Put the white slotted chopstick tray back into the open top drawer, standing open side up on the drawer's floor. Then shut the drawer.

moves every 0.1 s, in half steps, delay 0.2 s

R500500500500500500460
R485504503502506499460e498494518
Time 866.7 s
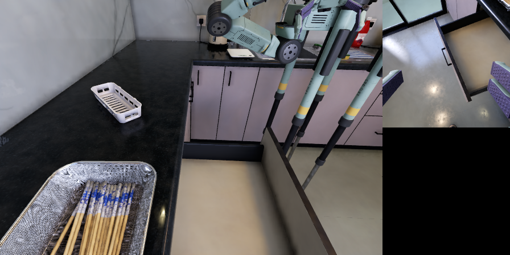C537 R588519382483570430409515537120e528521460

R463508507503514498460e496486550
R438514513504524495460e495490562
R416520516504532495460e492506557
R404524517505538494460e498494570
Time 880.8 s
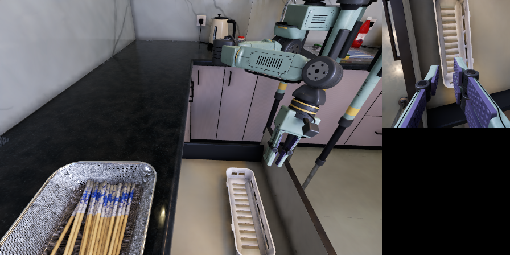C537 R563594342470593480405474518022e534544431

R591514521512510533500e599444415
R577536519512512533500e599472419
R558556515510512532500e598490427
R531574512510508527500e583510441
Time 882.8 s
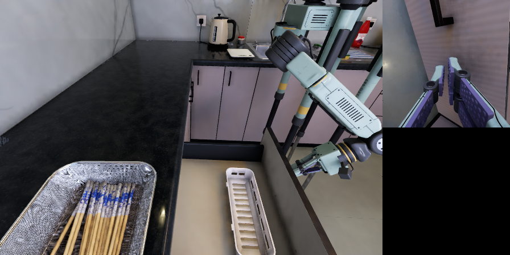C537 R585621350424564505438425523001e573536397

R429502504
R413502506
R401502507
R393500508
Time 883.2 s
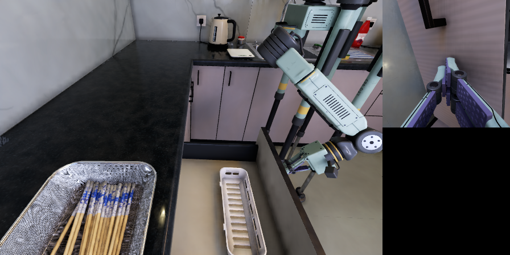C537 R574621350424565504438425522000e566534401

R385500508
R385500508e442508546
R383500508e443512548
R383500508
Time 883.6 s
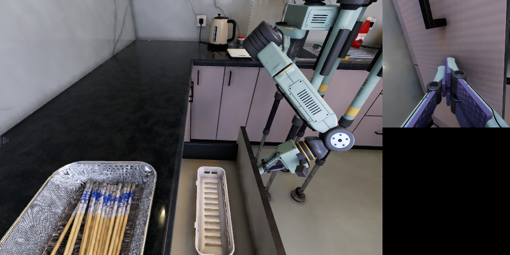C537 R553621351424565504438425522000e556531409

R385500508e455510544
R388500509e452522549
R393500508
R403500508
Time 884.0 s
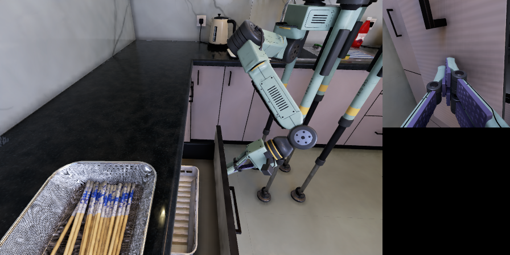C537 R530621352424565504438425522000e545533419

R414500507
R426500506
R437500505
R449500504
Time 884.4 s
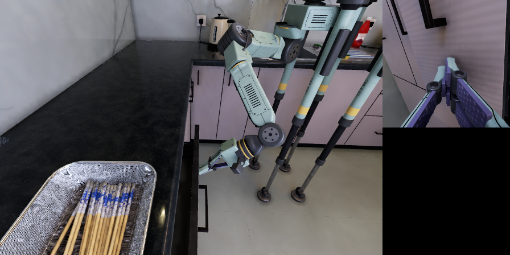C537 R510621354424565504438425522000e538535427

R461500503
R472500503
R481500501
R486500500
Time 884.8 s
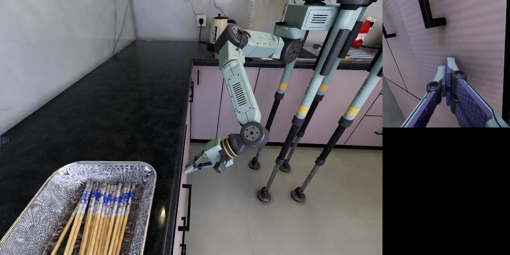C537 R498621355424564505438425523000e536536429

R490500500
hold
hold
hold
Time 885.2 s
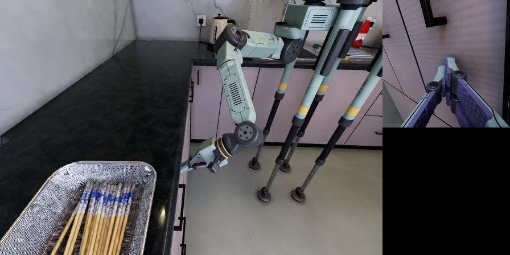C537 R495621355424564505438425523000e536537430

R526492499500500500540
R554482496500500500540
R571470493500500500540
R571464496500500500540
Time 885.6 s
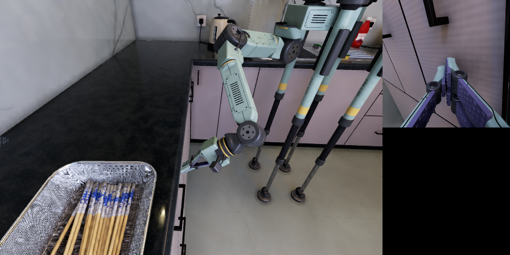C537 R499620355424564504438425523001e536536430

R566460497500500500540
R555462498500500500540
R542466497502500499540e502498499
R530474498502502499540e497506502
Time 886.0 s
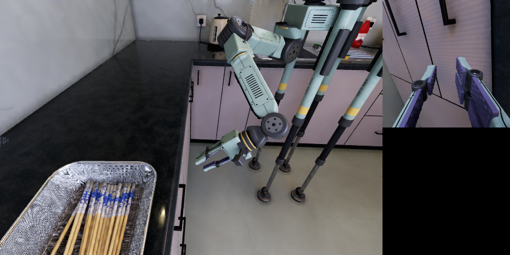C537 R513612354423564504438425523034e539530428

R514488500500502500540
R504496499501500502533
R500500500
R500500500500500500500
